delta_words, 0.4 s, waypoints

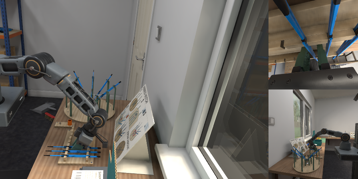R -189 642 765, -50 86 -6, 12 0 -99, 20. Base. Camera 664, 5 38 92, 99 -13 0

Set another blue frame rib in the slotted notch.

R right 0 close 20 B500500500
